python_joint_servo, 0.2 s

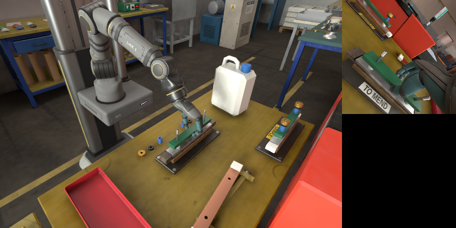R joints 33 25 37 96 -26 28 15, 582 -10 75, 0 0 -100, 100 0 0, 20, tips 13 24 104, 20 56 106, 5 56 105. Torso joints 366. Base. Camera 871 -406 497, -56 58 -59, 72 69 0
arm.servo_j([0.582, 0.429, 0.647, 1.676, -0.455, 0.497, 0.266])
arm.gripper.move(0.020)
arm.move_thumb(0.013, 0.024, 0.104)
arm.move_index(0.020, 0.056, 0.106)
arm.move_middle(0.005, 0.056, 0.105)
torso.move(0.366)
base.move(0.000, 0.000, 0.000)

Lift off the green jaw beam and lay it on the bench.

arm.servo_j([0.585, 0.425, 0.651, 1.673, -0.450, 0.504, 0.262])
arm.gripper.move(0.005)
arm.move_thumb(0.016, 0.049, 0.094)
arm.move_index(0.018, 0.042, 0.101)
arm.move_middle(0.005, 0.046, 0.101)
